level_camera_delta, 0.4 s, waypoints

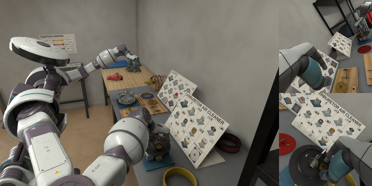R 99 641 700, 3 100 1, 91 -3 42, 15, tips 22 33 153, 23 82 154, 9 54 93. L -30 465 1450, 29 92 -26, -69 39 61, 12, tips 22 -35 153, 23 -81 155, 9 -54 92. Base. Camera 774, 0 43 90, 100 1 0

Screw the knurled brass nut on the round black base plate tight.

R500511500500503500502t500499500i500502500m500500500 L500500500500500500501t500500500i500500500m500500500 B500500500
